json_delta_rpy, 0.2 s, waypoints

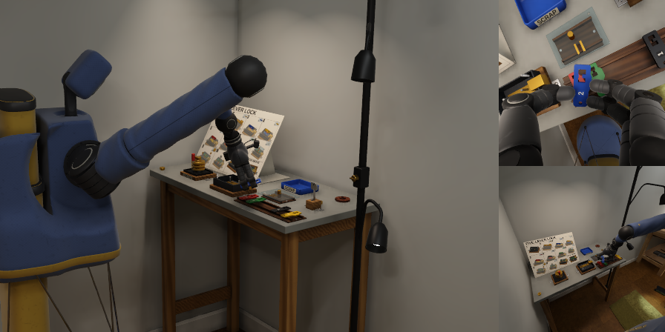R 664 -100 931, 39 8 -92, -29 -94 -21, 20, tips 0 -22 159, 15 21 161, -15 19 160. Base. Camera -474 -2390 1658, 43 87 -25, 90 -44 1

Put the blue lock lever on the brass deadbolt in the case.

{"arm": {"position": {"x": -1.5, "y": 45.7, "z": 5.7}, "rotation": {"roll": 9.8, "pitch": -1.3, "yaw": -15.5}, "grip": 0.03, "thumb": {"thumb_x": 0.0, "thumb_y": 5.5, "thumb_z": -2.2}, "index": {"index_x": 0.0, "index_y": -5.2, "index_z": -2.3}, "middle": {"middle_x": 0.0, "middle_y": -3.0, "middle_z": -1.6}}, "base": {"forward": 0.0, "left": 0.1, "turn_left": 0.0}}
